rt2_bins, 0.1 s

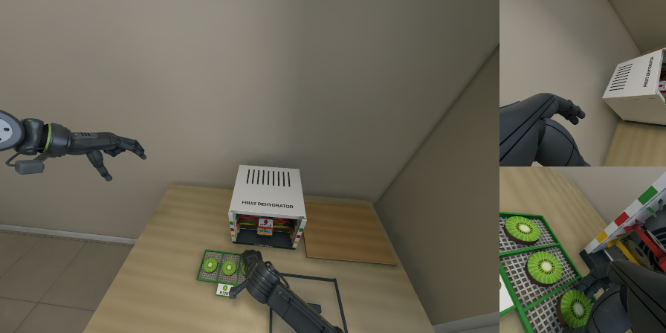R 367 -5 27, 0 0 -100, 97 22 0, 42, tips 12 12 104, 21 67 105, 6 67 105, -8 35 51, -18 34 46. L 482 297 422, 14 -15 -98, -68 70 -21, 77, tips 13 6 104, 20 -84 105, 5 -84 105, -8 -33 55, -18 -33 50. Base. Camera 136 -1 718, 74 -3 -67, -4 -100 0

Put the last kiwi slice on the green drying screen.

0 128 128 126 128 128 128 167 128 128 128 128 128 128 128 128 128 128 128 128 128 128 128 128 128 128 128 128 128 12 128 128 128 128 128 128 128 128 128 128 128 128 128 128 128 128 128 128
